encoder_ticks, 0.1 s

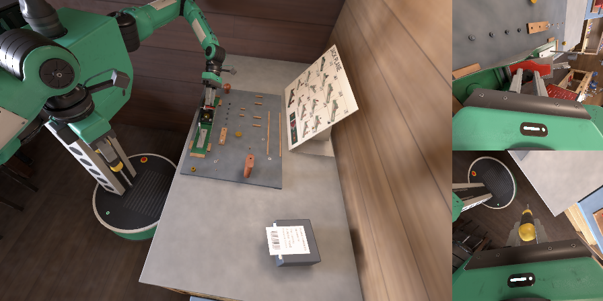R joints 117 60 -78 127 -56 108 4, 376 -255 335, -1 1 -100, 94 -35 -1, 28. L joints 84 83 -99 130 113 -43 -159, 424 244 79, 12 -70 -70, -21 -71 67, 23. Torso joints 615. Base. Camera 694 -435 716, -15 57 -81, 95 31 4
3380,2733,1157,3494,1408,3275,2098,28,3002,2990,916,3522,3336,1555,235,23,615,0,0,2048

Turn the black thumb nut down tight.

3381,2733,1158,3494,1409,3275,2098,0,3000,2992,916,3523,3341,1559,229,33,615,0,0,2048
